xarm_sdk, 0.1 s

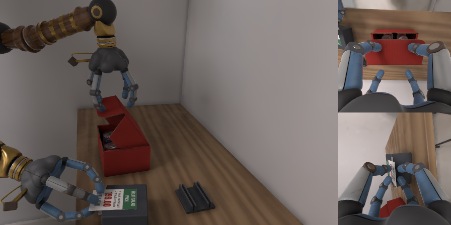R 551 -379 76, 85 -43 -31, 12 73 -68, 32, tips 0 -26 179, 25 0 178, 0 26 179, -26 0 179. L 642 -84 234, 9 0 -100, -72 69 -7, 106, tips 0 63 179, 62 0 179, 0 -63 179, -63 0 179. Base. Camera 545 -928 532, 31 88 -37, 95 -31 6
right.set_servo_cartesian([550.6, -379.2, 76.4, -114.7, 41.8, -134.1])
right.set_gripper_position(138)
right.move_thumb(0.0, -25.7, 179.1)
right.move_index(25.4, -0.3, 178.4)
right.move_middle(-0.3, 25.7, 178.6)
right.move_ring(-26.0, 0.0, 178.5)
left.set_servo_cartesian([642.3, -83.9, 234.3, -176.2, 3.8, -133.5])
left.set_gripper_position(462)
left.move_thumb(0.0, 62.7, 179.0)
left.move_index(62.3, 0.4, 178.8)
left.move_middle(0.0, -63.2, 179.2)
left.move_ring(-62.9, -0.1, 179.0)
base.move(0.0, 0.0, 0.0)

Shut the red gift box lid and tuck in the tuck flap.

right.set_servo_cartesian([550.2, -379.2, 76.7, -114.7, 41.8, -134.0])
right.set_gripper_position(141)
right.move_thumb(0.0, -26.4, 178.3)
right.move_index(25.5, -0.3, 178.4)
right.move_middle(-0.5, 25.5, 178.1)
right.move_ring(-26.4, 0.5, 178.8)
left.set_servo_cartesian([638.9, -84.3, 215.1, -176.3, 3.6, -133.6])
left.set_gripper_position(463)
left.move_thumb(0.0, 62.8, 179.0)
left.move_index(62.6, -0.2, 179.2)
left.move_middle(0.0, -63.6, 179.0)
left.move_ring(-62.6, -0.1, 179.0)
base.move(-0.2, -0.1, 0.0)
